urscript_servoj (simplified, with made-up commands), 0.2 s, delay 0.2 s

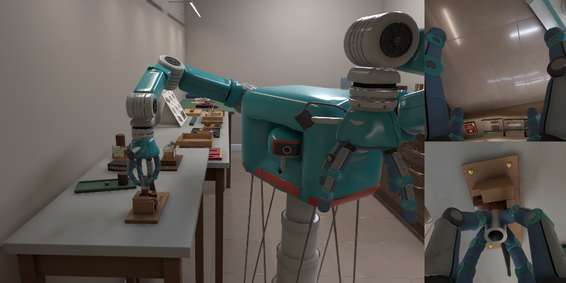R joints 109 35 -100 81 115 -73 145, 504 -87 99, 1 -1 -100, 10 -100 1, 15, tips 0 -14 121, 15 0 121, 0 14 121, -14 0 121. L joints 136 106 -117 105 -68 101 -69, 350 492 246, 0 0 -100, 0 -100 0, 126, tips 0 73 123, 73 0 123, 0 -73 123, -73 0 123. Torso joints 422. Base. Camera 758 801 441, -45 -86 -24, -89 46 0
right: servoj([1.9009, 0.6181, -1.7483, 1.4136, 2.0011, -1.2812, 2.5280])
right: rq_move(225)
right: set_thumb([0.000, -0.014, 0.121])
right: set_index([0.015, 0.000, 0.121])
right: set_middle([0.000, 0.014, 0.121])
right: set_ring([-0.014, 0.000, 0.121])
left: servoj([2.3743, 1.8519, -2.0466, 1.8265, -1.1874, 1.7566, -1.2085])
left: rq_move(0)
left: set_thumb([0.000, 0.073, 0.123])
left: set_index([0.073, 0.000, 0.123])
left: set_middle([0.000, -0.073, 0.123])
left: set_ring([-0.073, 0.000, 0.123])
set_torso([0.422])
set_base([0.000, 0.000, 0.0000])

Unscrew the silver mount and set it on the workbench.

right: servoj([1.8856, 0.6222, -1.7238, 1.4170, 1.9811, -1.2949, 2.3862])
right: rq_move(255)
right: set_thumb([0.000, 0.011, 0.103])
right: set_index([-0.019, 0.000, 0.093])
right: set_middle([0.000, -0.021, 0.091])
right: set_ring([0.020, 0.000, 0.092])
set_base([0.000, 0.000, -0.0005])
